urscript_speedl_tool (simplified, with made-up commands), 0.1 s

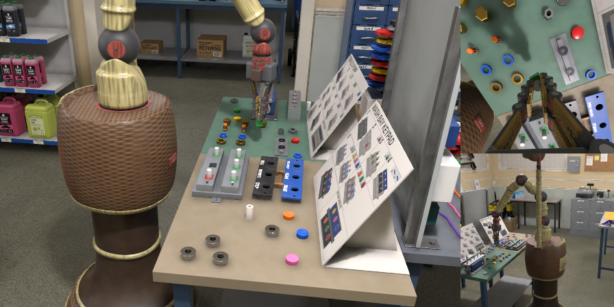R 112 557 1480, 1 100 1, 89 0 -46, 11. Base. Camera 1498, 1 43 90, 100 -2 0

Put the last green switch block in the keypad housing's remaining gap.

speedl(in_tool([-0.241, -0.018, -0.013, 0.00, 0.00, 0.12]), a=5)
rq_move(254)
set_base([0.000, 0.000, 0.00])
